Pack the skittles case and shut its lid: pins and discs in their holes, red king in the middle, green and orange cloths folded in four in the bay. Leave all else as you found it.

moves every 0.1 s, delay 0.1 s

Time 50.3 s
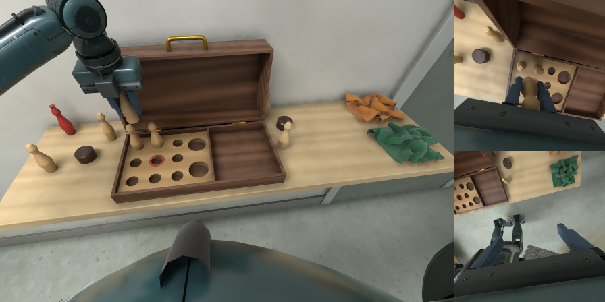C548 R576500316501600501599499514110e601476252 L446579351497598517599500515030e401546291 E492548

L536500514
L531505512
L523511509
L513518505
L506524502
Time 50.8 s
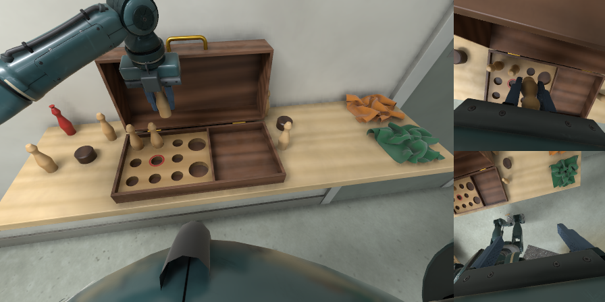C548 R576500316501600501599499514110e601476252 L462582358497598517599500515030e413547297 E492548

L501527501
L500528500
L500528500
L500528500
L500523500
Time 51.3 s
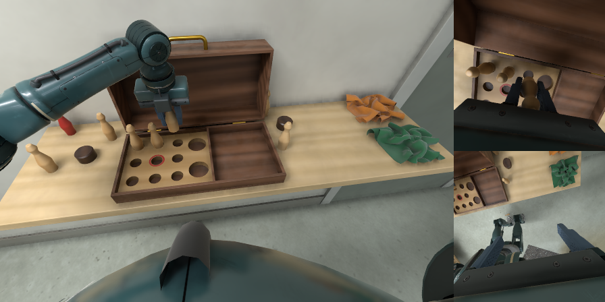C548 R576500316501600501599499514110e601476252 L463596358498598517599500515030e413555296 E492548

L500517500
L500508500
hold
hold
hold
hold
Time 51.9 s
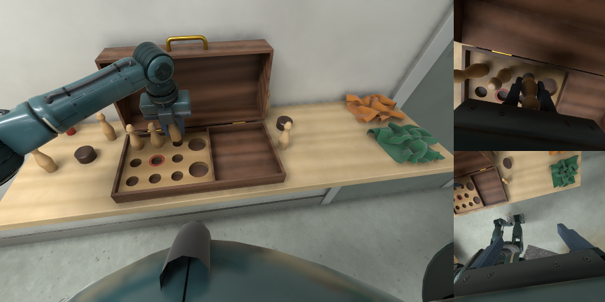C548 R576500316501600501599499514110e601476252 L463602358498598517599500515030e413557296 E492548

L500504501
L500508501
L500511501
L500510501e500501500
L500510500
L500509500
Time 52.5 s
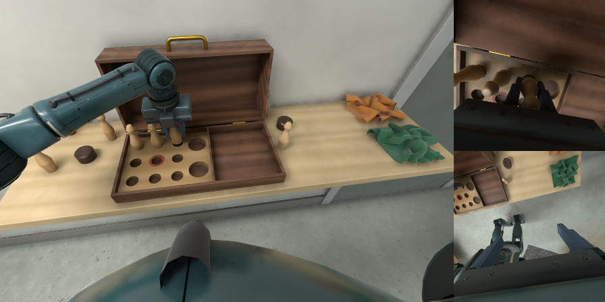C548 R576500316501600501599499514110e601476252 L463606358497598517599500515030e413558295 E492548

L500509500
L500508500
L500505500
L501502500500500500510
hold
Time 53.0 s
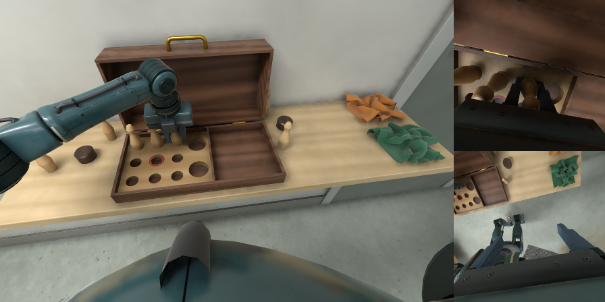C548 R576500316501600501599499514110e601476253 L463610358497598517599500515030e413560295 E492548

hold
hold
hold
hold
L500493500
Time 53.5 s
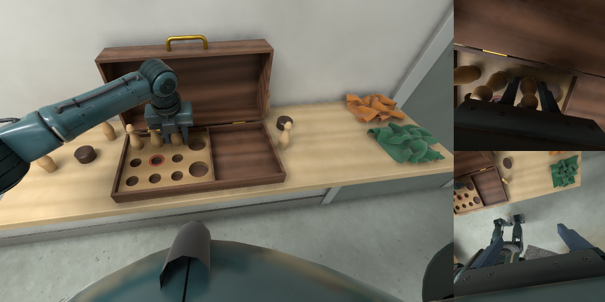C548 R576500316501600501599499514110e601476253 L463610358497598517599500515040e413560295 E492548

L499485500
L499475500
L500470499
L500466500
L500466500
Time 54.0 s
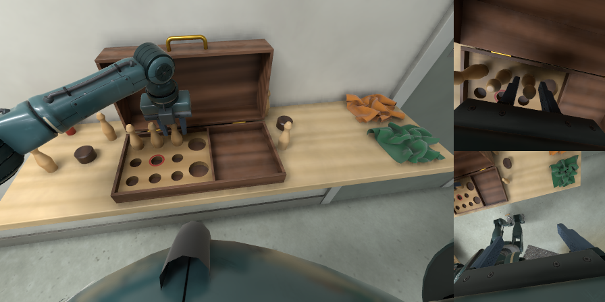C548 R576500316501600501599499514110e601476253 L463599358498598518599500515040e413554296 E492548

L499467500
L496470499499500500508
L484478496e488488496
L471487493500500500500e477492490
L462495491e470499484
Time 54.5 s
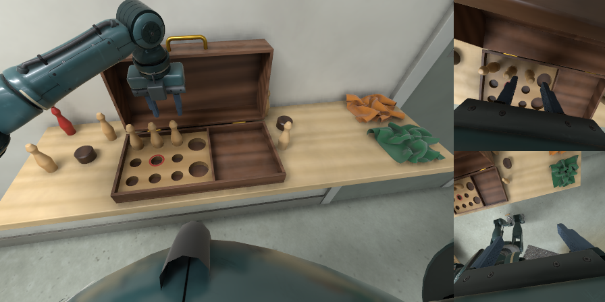C548 R576500316501600501599499514110e601476252 L458584357498599517599500515048e408548295 E492548

L458499490e468500481
L456501489
L455501489
L456501489
L456500489
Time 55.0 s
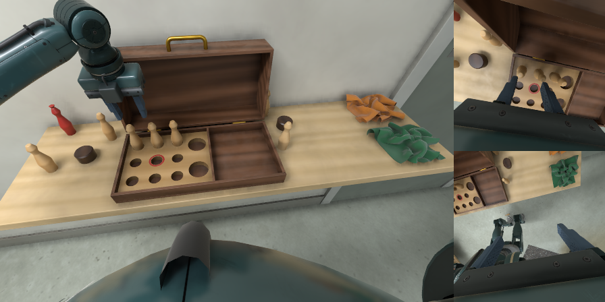C548 R576500316501600501599499514110e601476253 L436584351498598517599500515048e392549284 E492548

L456500489
L456500489
L456500490
L456500490
L456500489
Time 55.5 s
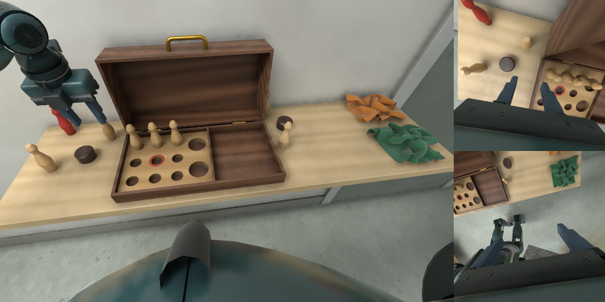C548 R576500316501600501599499514110e601476253 L413584345498598517599500515048e380549271 E492548

L456500489e484495476
L455501489e486493478
L456500489
L457501490
L459503490
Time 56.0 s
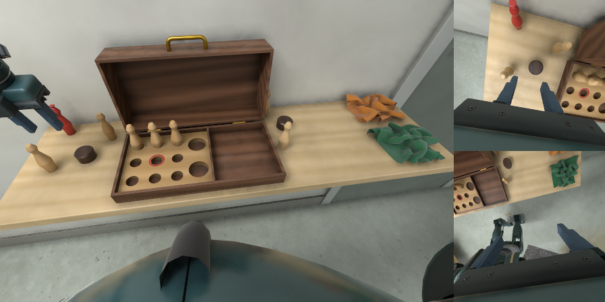C548 R576500316501600501599499514110e601476253 L392584340498598517599500515048e374547261 E492548

L471510493
L485517496
L494519499
L498515500
L500509500
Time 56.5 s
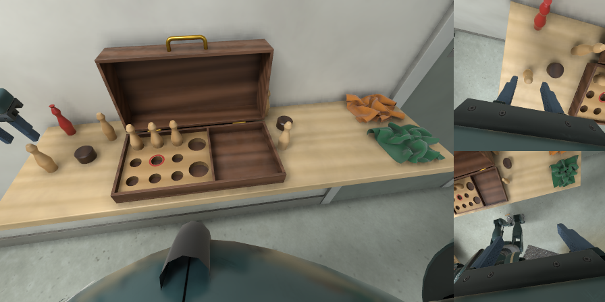C548 R576500316501600501599499514110e601476252 L379590337497598517599500515048e372548254 E492548

hold
hold
hold
L500504500
L500510500
L500518500
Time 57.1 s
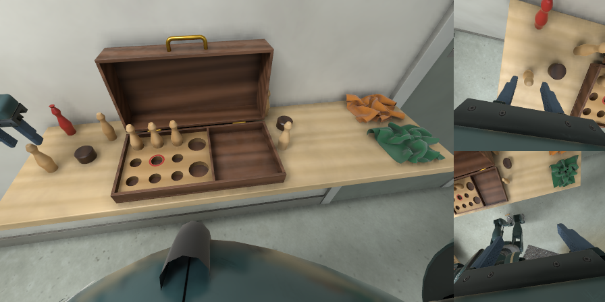C548 R576500316501600501599499514110e601476253 L379593337497598517599500515048e372549254 E492548

L500522500
L500524500
L500524500
L500524501
L500524500
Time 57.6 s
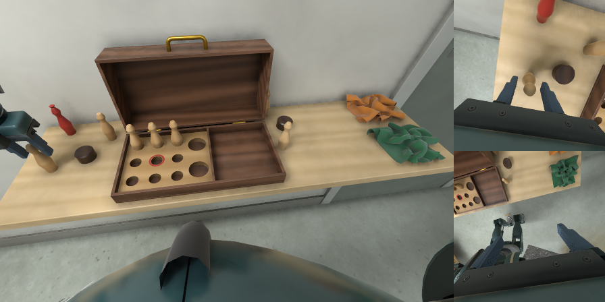C548 R576500316501600501599499514110e601476253 L379605337497598517599500515048e372553254 E492548

L500520500
L500514500
L501507500
hold
hold
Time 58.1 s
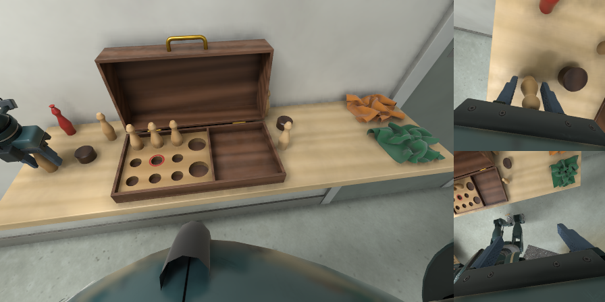C548 R576500316501600501599499514110e601476252 L379612337497598517599500515048e372555254 E492548

L500500500500500500496
hold
hold
L500500500500500500496
hold
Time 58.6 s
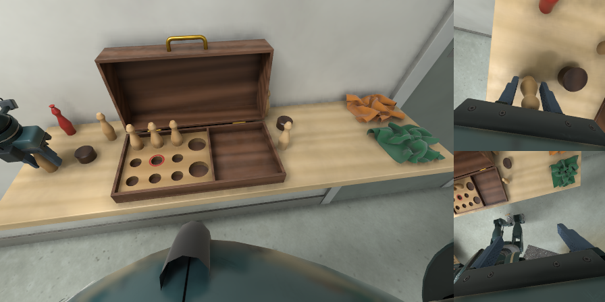C548 R576500316501600501599499514110e601476252 L379612337497598517599500515040e372555254 E492548

L500500500500500500496
hold
L500499500500500500496
hold
L500500500500500500496
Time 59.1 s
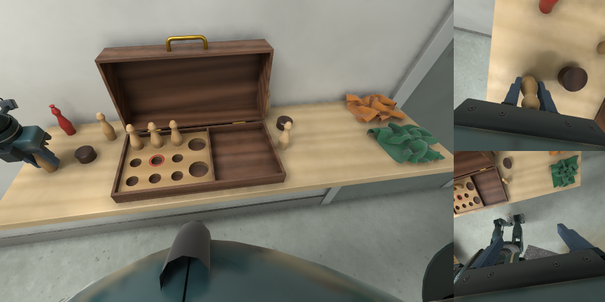C548 R576500316501600501599499514110e601476252 L379612337497598517599500515032e372555254 E492548

hold
L499500500500500500496
hold
L500500500500500500496
hold
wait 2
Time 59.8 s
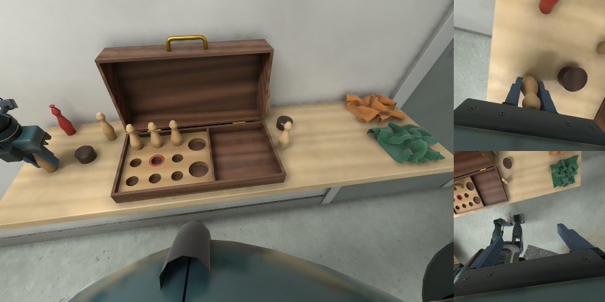C548 R576500316501600501599499514110e601476252 L379612337497598517599500515030e372555254 E492548

L500495500
L500488500
L499479500
L500475500e498489500
L502475501
L506478501
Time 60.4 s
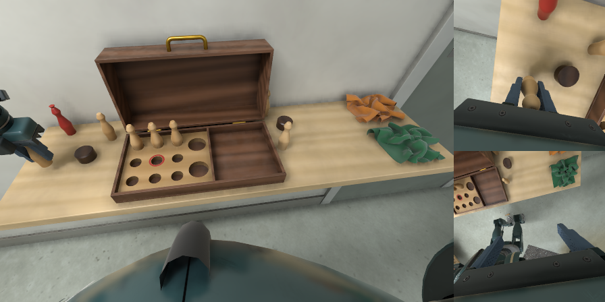C548 R576500316501600501599499514110e601476253 L379603337497598517599500515030e372551254 E492548

L516484501
L526489502
L534495502
L537498502
L538500502
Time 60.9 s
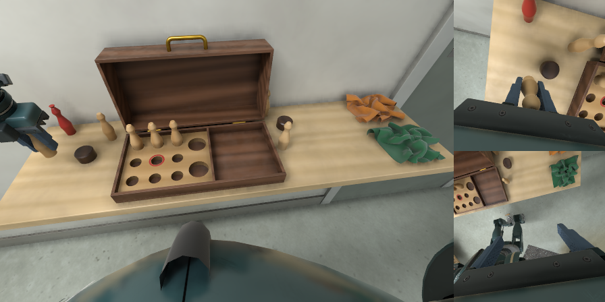C548 R576500316501600501599499514110e601476253 L391597338497598517599500515030e373551258 E492548

L539501502
L539501502
L538500502
L538499503e510501517
L539499503e511500518
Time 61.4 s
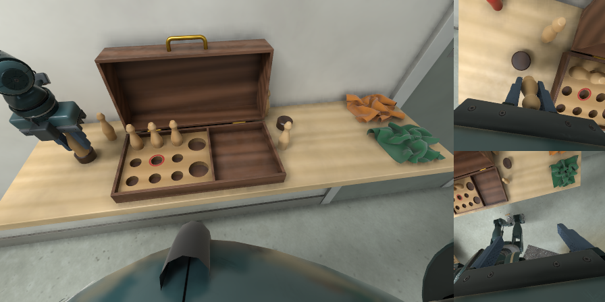C548 R576500316501600501599499514110e601476253 L411597339497598517599500515030e378553266 E492548

L539499502
L539500502
L539500503
L538500502
L538500502
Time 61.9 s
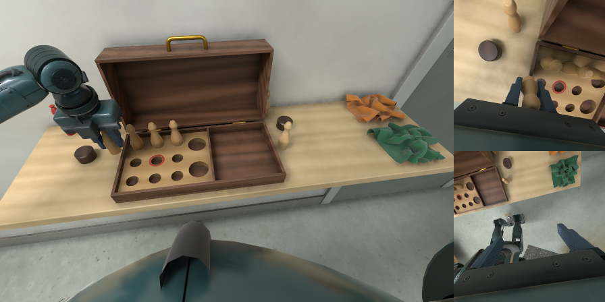C548 R576500316501600501599499514110e601476252 L431597341497599517599500515030e386555277 E492548

L539500502
L538500503
L538500503
L538499502e525500520
L538500502e525498519
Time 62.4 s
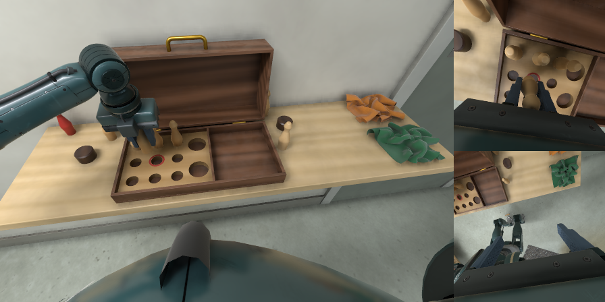C548 R576500316501600501599499514110e601476252 L452597342497599517599500515030e398557287 E492548

L534504502
L527508502
L515511501
L505511500
L500508500
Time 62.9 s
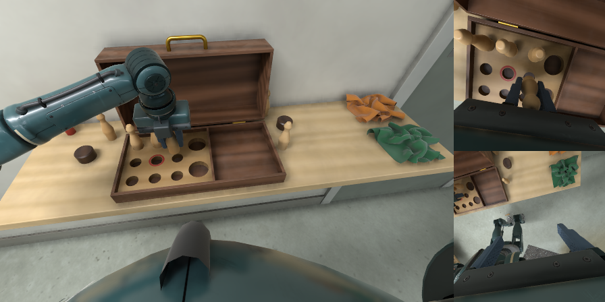C548 R576500316501600501599499514110e601476253 L465601343497599517599500515030e406558292 E492548

hold
hold
hold
L500504499
L501508498
L501510498
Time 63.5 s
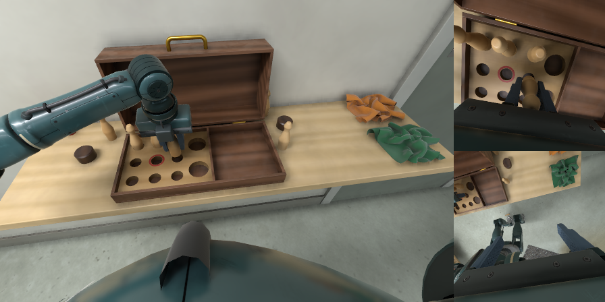C548 R576500316501600501599499514110e601476253 L465603343498599517599500515030e406560292 E492548

L500509500
L500510500
L500510500
L500509500
L500509500
